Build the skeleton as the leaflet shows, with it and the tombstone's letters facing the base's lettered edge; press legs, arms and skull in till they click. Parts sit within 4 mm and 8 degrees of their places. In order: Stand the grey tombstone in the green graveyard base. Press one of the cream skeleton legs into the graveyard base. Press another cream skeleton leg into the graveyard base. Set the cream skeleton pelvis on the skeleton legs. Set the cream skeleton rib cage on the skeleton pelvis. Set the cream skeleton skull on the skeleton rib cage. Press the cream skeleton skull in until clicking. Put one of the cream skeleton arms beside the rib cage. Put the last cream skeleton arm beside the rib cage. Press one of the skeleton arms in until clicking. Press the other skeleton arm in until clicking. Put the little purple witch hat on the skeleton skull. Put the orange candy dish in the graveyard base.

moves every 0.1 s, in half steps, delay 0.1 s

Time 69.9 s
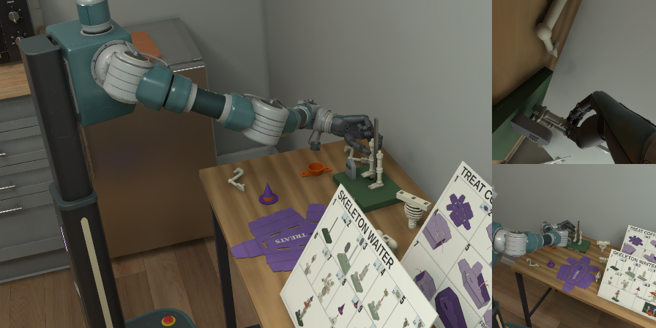C532 R559749660535517408593500536006t514534624i523554626m507555625r490543556l478542551e488703627

R496508501
R496510501
R496510503
R498508502
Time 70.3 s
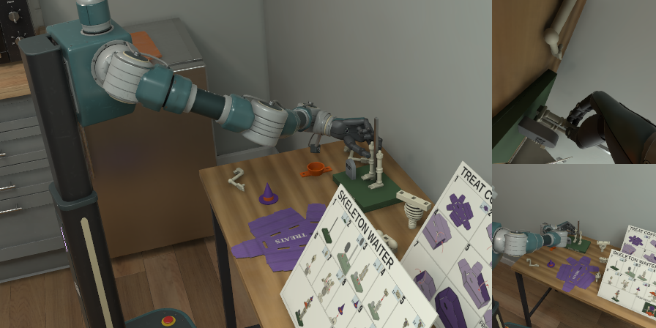C532 R558751660535517408593500536006t515534624i523554626m507555625r490543556l478542551e488705627

R498506500
hold
hold
hold
hold
